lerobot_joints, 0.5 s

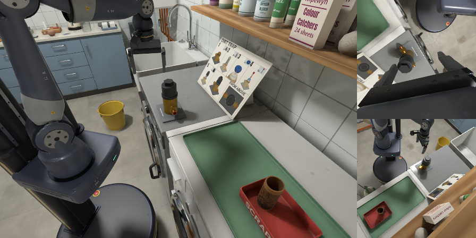R joints -60 16 81 0 84 129, 263 347 1124, -1 -1 -100, -94 -35 1, 110. Torso joints 504. Base. Camera 583 -300 1448, -23 73 -64, 96 27 -4
{"j1.pos": -59.6, "j2.pos": 16.2, "j3.pos": 80.7, "j4.pos": 0.1, "j5.pos": 83.6, "j6.pos": 129.0, "grip.pos": 100, "t1.pos": 504.3, "forward.pos": 0.0, "left.pos": 0.0, "turn_left.pos": 0.0}

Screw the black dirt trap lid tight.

{"done": true}
